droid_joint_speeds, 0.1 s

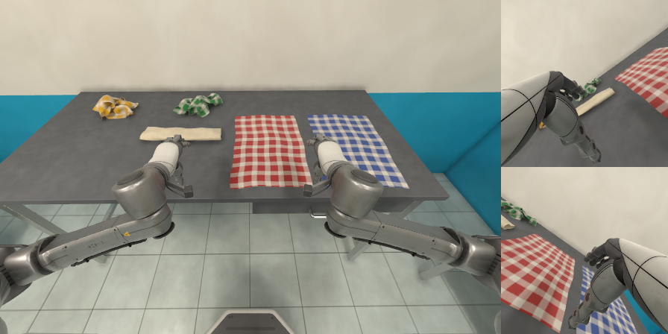R joints 26 52 -55 138 -14 -82 77, 560 -195 933, 50 1 -86, 86 0 50, 104, tips 9 -10 133, 24 113 134, 7 113 135, -11 113 132. L joints 23 51 -50 138 -14 -81 73, 557 205 932, 50 1 -87, -87 0 -50, 104, tips 9 10 133, 25 -112 135, 6 -113 135, -11 -113 131. Torso joints 690. Base. Head 0 48. Camera 132 -2 1387, 67 0 -74, 0 -100 0

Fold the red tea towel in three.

[0.01, -0.01, 0.00, 0.00, 0.00, -0.01, 0.00, 0.00, 0.000, 0.000, 0.000, 0.000, 0.000, 0.000, 0.000, 0.000, 0.000, 0.000, 0.000, 0.000, -0.03, -0.01, 0.02, 0.00, 0.00, 0.03, 0.04, 0.00, 0.000, 0.000, 0.000, 0.000, 0.000, 0.000, 0.000, 0.000, 0.000, 0.000, 0.000, 0.000, 0.000, -0.078, -0.189, 0.00, 0.00, 0.00]
